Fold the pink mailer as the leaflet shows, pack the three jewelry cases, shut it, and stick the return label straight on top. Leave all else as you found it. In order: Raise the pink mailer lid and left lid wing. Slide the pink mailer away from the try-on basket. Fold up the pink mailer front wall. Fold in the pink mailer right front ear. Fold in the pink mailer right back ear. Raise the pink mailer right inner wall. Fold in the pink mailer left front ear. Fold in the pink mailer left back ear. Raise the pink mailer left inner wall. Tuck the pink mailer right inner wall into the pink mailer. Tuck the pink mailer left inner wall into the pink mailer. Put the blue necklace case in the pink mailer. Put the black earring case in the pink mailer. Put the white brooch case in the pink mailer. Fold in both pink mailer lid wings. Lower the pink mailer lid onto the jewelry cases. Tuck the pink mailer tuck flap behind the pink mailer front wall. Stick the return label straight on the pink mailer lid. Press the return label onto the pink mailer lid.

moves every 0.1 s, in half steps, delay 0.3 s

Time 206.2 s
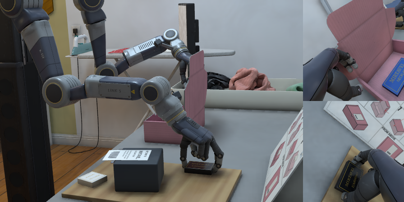C512 R530607537500600500594500466069t515505624i524590625m507590625r490540561l479539555e433559573 L536576665498593464434526570037t515479624i524427625m506427625r490460566l479461559e452566695

R498486501
R498462501
R499426498r500501499l500501499
R497402502
R492396509500498500500
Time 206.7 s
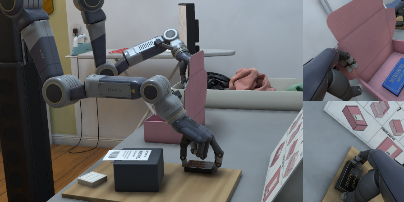C512 R530606537500600500594500466069t515505624i524590625m507590625r490541558l479540552e433559573 L536576665498593464434526570037t515479624i524427625m506427625r490460566l479461559e452566695

R481412528r499501499l500501499
R466438554
R452466575
R444484584
R442496588
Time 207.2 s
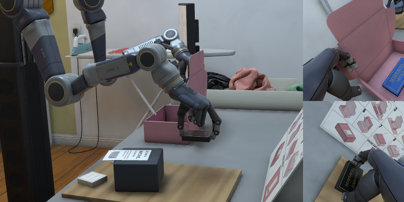C512 R528583539501600499594499467069t515505624i524590625m507590625r490542557l478541551e434558572 L536576665498593464434526570037t515479624i524427625m506427625r490460566l479461559e452566695

R442500588
R444502587
R443502590
R446500590
R452500591501498502500
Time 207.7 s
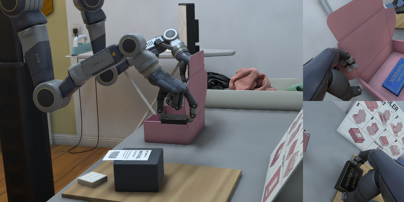C512 R513578564501600499594499467069t515505624i524590625m507590625r490542556l478542551e419565583 L535576665498593464434526570037t515479624i524427625m506427625r490460566l479461559e452566695

R470500595
R491502599
R511502598
R527504596
R534504595
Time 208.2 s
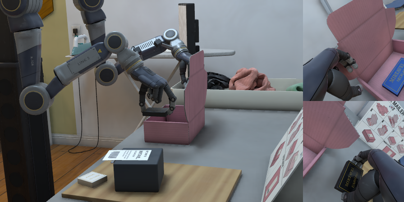C512 R502578589500600500595499467069t515505624i524590625m507590625r490542556l478542551e410566587 L535576665498593464434526570037t515479624i524427625m506427625r490460566l479461559e452566695

R535502597
R534502595
R536502594e571478516
R536504594
R534506592
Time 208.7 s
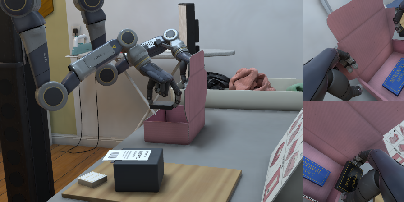C512 R510579616500600500595500467069t515505624i524590625m507590625r490542556l478542551e426563589 L536576665498593464434526570037t515479624i524427625m506427625r490460566l479461559e452566695

R530524583
R523550566
R514576540
R504592515
R498582501
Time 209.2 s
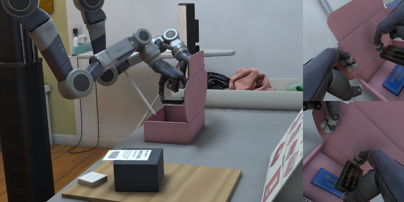C512 R519584640500600500595500467069t515505624i524590625m507590625r490542556l478542551e440557597 L536576665498593464434526570037t515479624i524427625m506427625r490460566l479461559e452566695

R495550497
R496524498
R499516498
R498512497
R498506497
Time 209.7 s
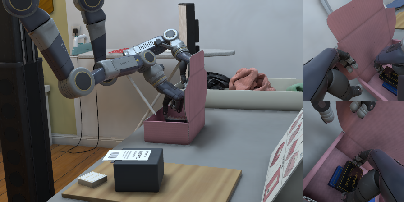C512 R521602644500600500595500468069t515505624i524590625m507590625r490542556l478542551e438558598 L536576665498593464434526570037t515479624i524427625m506427625r490460566l479461559e452566695

hold
hold
hold
R497498500t500512500i500494501m500494500
Rt500501500i500499500m500499500
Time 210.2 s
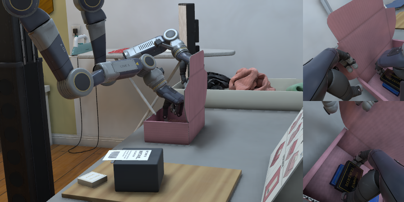C512 R521605644500600500595500468069t515505624i524590625m507590625r490542556l478542551e438558598 L536576665498593464434526570037t515479624i524427625m506427625r490460566l479461559e452566695

Rt500498500i500501500m500501500
Rt500498500i500503500m500503500
Rt500497500i500504500m500504500
Rt500492500i500507500m500507500r500499502l500499501
Ri500505500r501497503l501497503
Rr500499506l500499504
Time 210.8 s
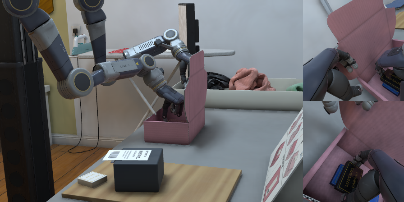C512 R521605644500600500595500468075t515502624i524593626m507593625r490542556l478542551e438558598 L536576665498593464434526570037t515479624i524427625m506427625r490460566l479461559e452566695

Rt500499500r500500504l501499503
Rm499500500r500500503l501499505
Rr500500502l501499504
Rr500500502l500500504
Rr500500502l500500502
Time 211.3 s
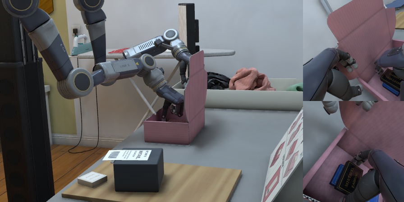C512 R521605644500600500595500468089t515495624i524599626m507599625r490540561l478540555e438558598 L536576665498593464434526570037t515479624i524427625m506427625r490460566l479461559e452566695

Rr500500502
Rr500500502
R499476498t500506500i500496500m500495500
R499436498
R491412489500504500500t500505500i500496500m500495500
R479414470500512500500t500503500i500496500m500496500
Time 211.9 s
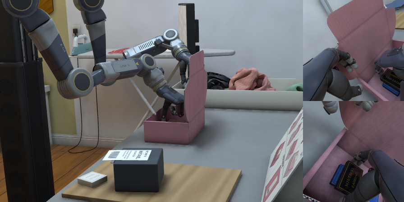C512 R521605644500600500595500468089t515495624i524599626m506599625r490540565l479539560e438558598 L536576665498593464434526570037t515479624i524427625m506427625r490460566l479461559e452566695

R465434449500522500500t500506501i499498500
R454458432500530500500t500501500i500498500
R448478421498534501500t500505500i500498500m500498500
R446486418498536501500t500498500i500499500m501500500
R446488418498538501500t500498500
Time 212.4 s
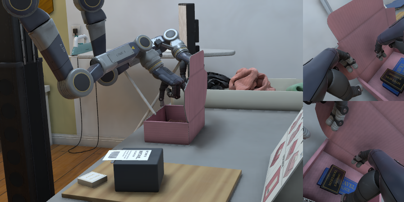C512 R516585636501600500590500457072t515504625i524592626m506591625r490540566l479539560e435560595 L536576665498593464434526570037t515479624i524427625m506427625r490460566l479461559e452566695

R444488419498536501500m500501500
R446488418498536501500
R446490418500536500500
R446490418500536500500
R449492418498536501500
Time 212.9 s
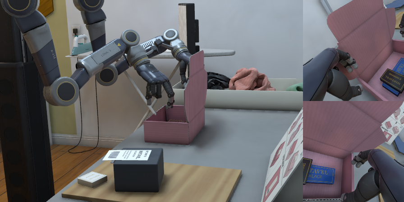C512 R502581614500600500571500430073t515503625i524591626m507591625r490540566l479539560e424564591 L536576665498593464434526570037t515479624i524427625m506427625r490460566l479461559e452566695

R453494420497536500500
R456496421499536498500
R457498422500536497500
R459500425499536496500
R462500426498536497500
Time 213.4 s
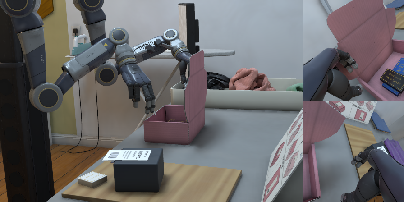C512 R489579592501600500544499410073t515503625i524591626m506591625r490540566l479539560e413566589 L536576665498593464434526570037t515479624i524427625m506427625r490460566l479461559e452566695

R464500424499536496500
R464500424499536496500
R464500424499536496500
R462502426499536496500
R462500426499534496500
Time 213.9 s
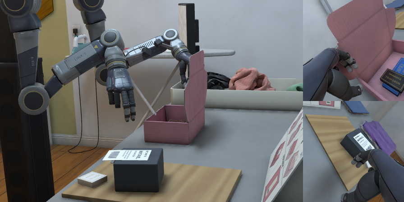C512 R479578571505600499511499401073t515503625i524591626m506591625r490540566l479539560e405567589 L536576665498593464434526570037t515479624i524427625m506427625r490460566l479461559e452566695

R462500426498534497500
R464500424498536497500
R464502424499536496500
R464502424498534494500
R462502426498534494500
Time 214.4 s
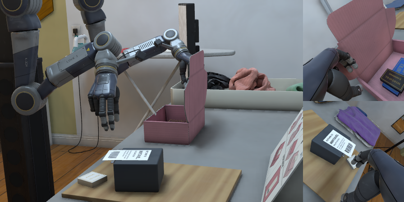C512 R470579553508600497481498402073t515503625i524591626m506591625r490540566l479539560e403567590 L535576665498593464434526570037t515479624i524427625m506427625r490460566l479461559e452566695

R462504426499536496500
R469522435499532496500
R476552453499522498500
R483554472499512498500
R493528491499506498500
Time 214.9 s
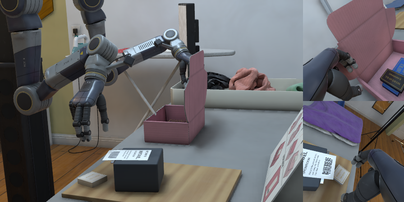C512 R459580530511599493447500415073t515503625i524591626m506591625r490540566l479539560e407567589 L535576665498593464434526570037t515479624i524427625m506427625r490460566l479461559e452566695

hold
hold
hold
hold
R497526500
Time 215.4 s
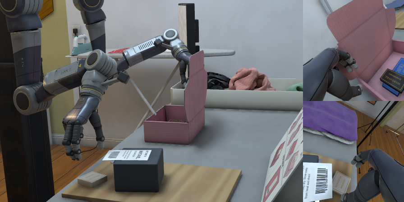C512 R457589525511599492440500420073t515503625i524591626m506591625r490540566l479539560e405567590 L535576665498593464434526570037t515479624i524427625m506427625r490460566l479461559e452566695

R497556500
R497566500500502500500
R497562500
R499544498
R498526501
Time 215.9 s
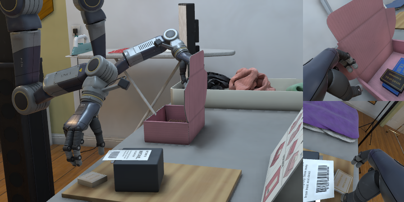C512 R457595525511599492440500420073t515503625i524591626m506591625r490540566l479539560e404567591 L535576665498593464434526570037t515479624i524427625m506427625r490460566l479461559e452566695

R498516501
R498512501
R498508501
hold
hold
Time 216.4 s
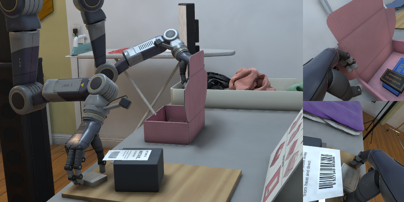C512 R457606524511599491439500421073t515503625i524591626m506591625r490540566l479539560e401567592 L535576665498593464434526570037t515479624i524427625m506427625r490460566l479461559e452566695

hold
Rt500507500i500493500m500492500
Rt500510500i500489500m500488500
Rt500510500i500489500m500488500
Rt500510500i500489500m500488500
Rt500499500i500495500m500498500
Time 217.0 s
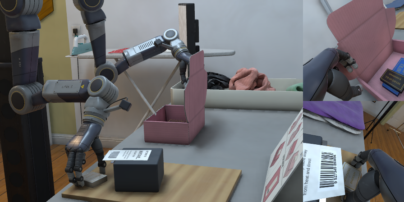C512 R457607525511599491439500421061t515508625i524584626m506584626r490540566l479539560e401567592 L535576665498593464434526570037t515479624i524427625m506427625r490460566l479461559e452566695

Rt501506500i500498500m500498499r500500499l500500499
Rt501516498i499496499m500495498r500500497l501500498
Rt502524496i499492498m500491497l501500497
Rt501521497r500500497
Rt501522496i499487498m499487497r500500497l501500497
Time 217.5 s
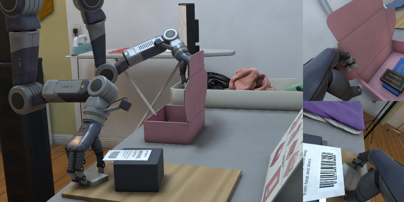C512 R457607525511599491439500421052t515512625i524579626m506579625r490540565l479539559e401567592 L535576665498593464434526570037t515479624i524427625m506427625r490460566l479461559e452566695

Rr500500497
Rr500500497l500500498
Rt501523496r500501497l500500498
R497494500
R497486500r500501498l500501498
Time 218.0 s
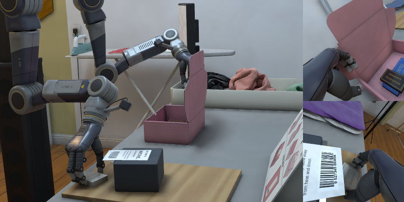C512 R457607525511599491439500421050t515512624i523578625m506578625r490540560l479539555e401567592 L535576665498593464434526570037t515479624i524427625m506427625r490460566l479461559e452566695

R491464502
R479432509
R473410514r499501499l500501499
R481402515500498500500
R497412525500490500500
